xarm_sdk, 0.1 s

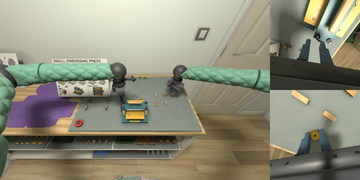R 715 -299 58, 0 0 -100, 72 69 0, 23. L 585 84 152, 0 0 -100, -98 -17 0, 24. Base. Camera 146 -3 666, 71 0 -71, 0 -100 0
right.set_servo_cartesian([715.5, -298.7, 58.3, 179.9, 0.2, 133.6])
right.set_gripper_position(178)
left.set_servo_cartesian([584.6, 84.0, 152.3, 180.0, 0.0, -80.0])
left.set_gripper_position(188)
base.move(0.0, 0.0, 0.0)

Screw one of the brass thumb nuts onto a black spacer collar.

right.set_servo_cartesian([683.5, -258.2, 81.3, 179.9, 0.0, 154.9])
right.set_gripper_position(78)
left.set_servo_cartesian([598.5, 118.6, 169.5, 180.2, 0.0, -61.8])
